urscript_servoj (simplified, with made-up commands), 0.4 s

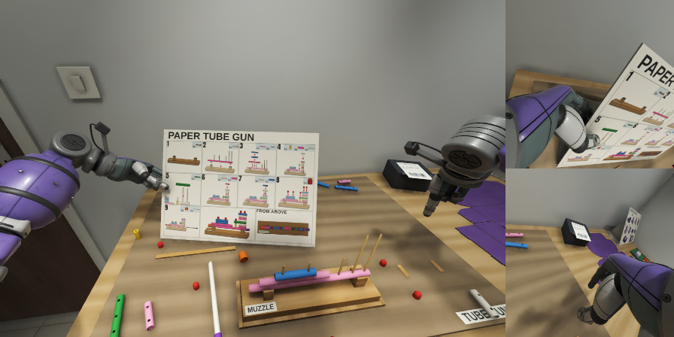R joints 136 55 -110 88 62 -77 83, 616 -374 134, 0 0 -100, 70 -71 0, 25, tips 15 19 124, 15 75 125, 6 43 74, -10 41 66. L joints 82 47 -20 62 91 -85 39, 609 303 140, -15 -89 -44, -86 -10 50, 23, tips 15 -27 124, 24 -65 125, 6 -65 125, -10 -42 60. Torso joints 372. Base. Head 7 30. Camera 193 12 456, 86 11 -50, 13 -99 0
right: servoj([2.3735, 0.9644, -1.9152, 1.5411, 1.0817, -1.3369, 1.4476])
right: rq_move(188)
right: set_thumb([0.015, 0.019, 0.124])
right: set_index([0.015, 0.075, 0.125])
right: set_middle([0.006, 0.043, 0.074])
right: set_ring([-0.010, 0.041, 0.066])
left: servoj([1.4292, 0.8132, -0.3513, 1.0838, 1.5924, -1.4804, 0.6882])
left: rq_move(194)
left: set_thumb([0.015, -0.027, 0.124])
left: set_index([0.024, -0.065, 0.125])
left: set_middle([0.006, -0.065, 0.125])
left: set_ring([-0.010, -0.042, 0.060])
set_torso([0.372])
set_base([0.000, 0.000, 0.0000])
set_head([0.1297, 0.5281])

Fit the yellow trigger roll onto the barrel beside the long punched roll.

right: set_index([0.015, 0.074, 0.125])
left: servoj([1.4388, 0.8134, -0.3521, 1.0664, 1.5923, -1.4873, 0.6773])
left: rq_move(183)
left: set_thumb([0.015, -0.026, 0.124])
left: set_index([0.024, -0.068, 0.125])
left: set_middle([0.006, -0.068, 0.125])
left: set_ring([-0.010, -0.041, 0.065])
